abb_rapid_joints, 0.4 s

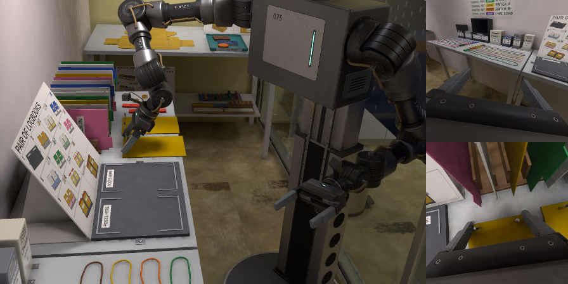R joints 82 49 -126 120 -58 -59 7, 456 -398 873, 49 -28 -82, -49 -87 0, 106. L joints -41 4 2 133 1 -12 -6, 360 288 949, 99 1 -17, -2 -98 -18, 110. Torso joints 824. Base. Camera 1121 888 1616, -56 -69 -46, -79 61 5
T_ROB_R: MoveAbsJ [81.5,49.2,-126.1,119.9,-58.3,-59.3,7.0], vmax, fine, tool0;
T_ROB_R: g_MoveTo 106.0;
T_ROB_L: MoveAbsJ [-41.2,4.4,2.1,133.1,1.0,-11.6,-5.6], vmax, fine, tool0;
T_ROB_L: g_MoveTo 110.0;
Set_torso [823.8];
Set_base [0.0,0.0,0.0];

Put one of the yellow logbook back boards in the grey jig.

T_ROB_R: g_MoveTo 70.0;
